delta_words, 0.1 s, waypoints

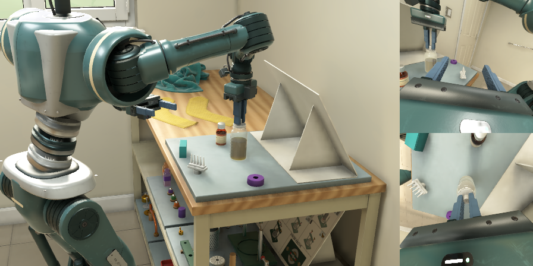R 128 541 1520, 0 100 -1, 65 1 76, 13. L -113 518 1541, 70 -7 -71, -71 -1 -70, 80. Base. Camera 692, 0 36 93, 100 -1 0

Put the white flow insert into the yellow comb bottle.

R down 2 tipaway 0 open 17 L right 1 down 1 open 1 B500500499
